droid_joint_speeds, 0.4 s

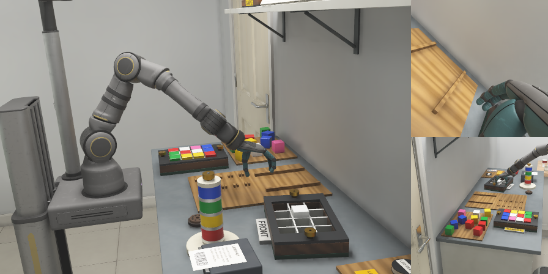R joints -14 24 -40 110 82 22 -82, 549 -134 1010, 15 -2 -99, 98 -11 15, 62, tips 12 2 104, 18 76 105, 3 77 105. Torso joints 595. Base. Camera 230 -1335 1493, 13 95 -28, 99 -15 -7

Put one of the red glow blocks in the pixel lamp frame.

[-0.44, -0.42, 0.31, 0.46, 0.60, -0.65, -0.43, 0.23, 0.000, 0.000, 0.000, 0.000, 0.000, 0.000, 0.000, 0.000, 0.000, 0.000, 0.000, 0.000, 0.000]
